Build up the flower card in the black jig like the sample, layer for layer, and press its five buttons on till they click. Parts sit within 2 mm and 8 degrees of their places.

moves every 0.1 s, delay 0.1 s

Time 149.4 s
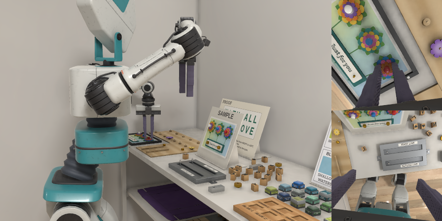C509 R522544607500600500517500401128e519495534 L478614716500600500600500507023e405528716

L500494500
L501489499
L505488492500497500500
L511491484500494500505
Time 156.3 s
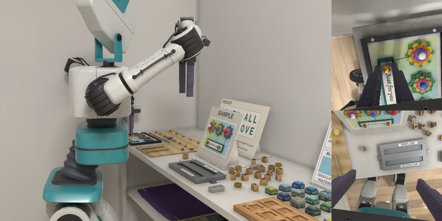C509 R522544607500600500517500401128e519496534 L449615734500600500590500544021e386520704

L501488499
L508486493
L516488484500500500505
L527493475
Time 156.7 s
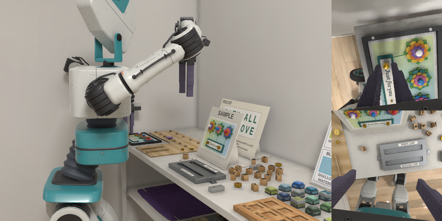C509 R522544607500600500517500401128e519496534 L451611733500600500590500544021e386519703

L534497468e518509515
L537500465
L537500466
L536500465
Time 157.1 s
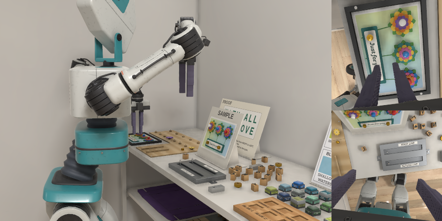C509 R522544607500600500517500401128e519496534 L465609720500600500590500544026e393522709

L537500465
L537500465
L537500465
L537500466
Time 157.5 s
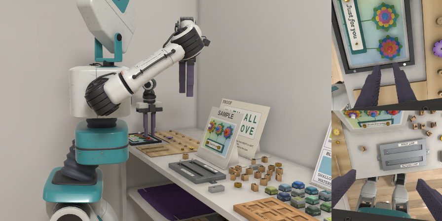C509 R522544607500600500517500401128e519496534 L482609704499600500590500544026e409529718

L537500466
L537500465
L537500465
L537500465e554520494
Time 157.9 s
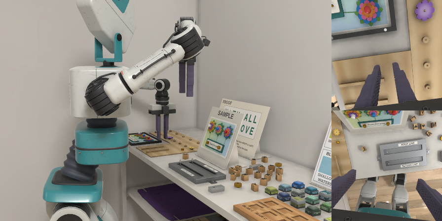C509 R522544607500600500517500401128e519496534 L498609689499600500590501544026e432541722

L536500466e552515490
L533501469
L528502473
L521502481
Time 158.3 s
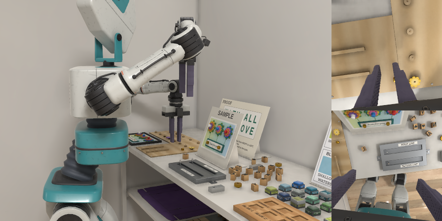C509 R522544607500600500517500401128e519496534 L515609674499600500590501544026e455549719

L513503488
L506505494
L502506498
L500504500
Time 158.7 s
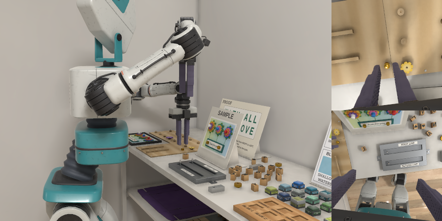C509 R522544607500600500517500401128e519496534 L521610668499600500590500544026e463552715

hold
hold
hold
L500507500
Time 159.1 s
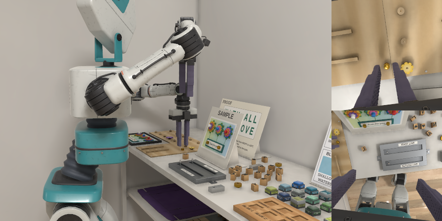C509 R522544607500600500517500401128e519496534 L521611668500600500590500544026e463552715

L500512500
L500511500
L500507499
L500503499
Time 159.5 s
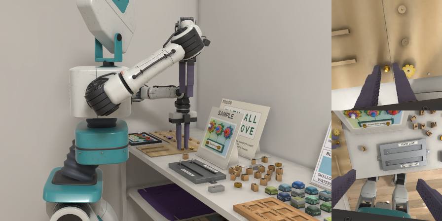C509 R522544607500600500517500401128e519496534 L521616668500600500590500544026e463553715

L500501500
L500500500500500499474
hold
L500500501500500500500
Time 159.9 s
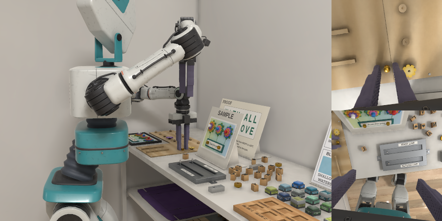C509 R522544607500600500517500401128e519496534 L521616668501600500590500544026e463554715

hold
L500500500
hold
L500498500
L500493500
